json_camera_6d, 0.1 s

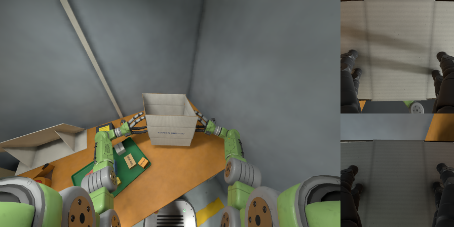R 148 51 763, -89 -35 29, -1 66 75, 126, tips 18 -74 147, 18 74 146, -18 74 147, -18 -73 146. L -172 63 754, 89 -33 31, 1 -67 -74, 126, tips 19 74 147, 18 -74 147, -18 -74 147, -18 74 147. Base. Head 0 48. Camera 816, 0 -67 -74
{"right": {"position": [0.148, 0.051, 0.763], "rotation": [0.452, -0.663, 0.597, -0.013, 0.665, 0.747], "gripper": 0.126, "thumb": [0.018, -0.074, 0.147], "index": [0.018, 0.074, 0.146], "middle": [-0.018, 0.074, 0.147], "ring": [-0.018, -0.073, 0.146]}, "left": {"position": [-0.172, 0.063, 0.754], "rotation": [-0.453, -0.666, 0.593, 0.010, -0.669, -0.743], "gripper": 0.126, "thumb": [0.019, 0.074, 0.147], "index": [0.018, -0.074, 0.147], "middle": [-0.018, -0.074, 0.147], "ring": [-0.018, 0.074, 0.147]}, "base": [0.000, 0.000, 0.000], "head": [-0.002, 0.837]}

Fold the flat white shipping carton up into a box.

{"right": {"position": [0.144, 0.052, 0.765], "rotation": [0.452, -0.666, 0.594, 0.002, 0.666, 0.746], "gripper": 0.126, "thumb": [0.019, -0.074, 0.147], "index": [0.018, 0.073, 0.146], "middle": [-0.018, 0.073, 0.148], "ring": [-0.018, -0.065, 0.149]}, "left": {"position": [-0.170, 0.062, 0.755], "rotation": [-0.455, -0.664, 0.594, 0.002, -0.667, -0.745], "gripper": 0.126, "thumb": [0.019, 0.074, 0.147], "index": [0.018, -0.074, 0.147], "middle": [-0.018, -0.061, 0.151], "ring": [-0.018, 0.071, 0.148]}, "base": [0.001, -0.002, 0.007], "head": [-0.003, 0.836]}
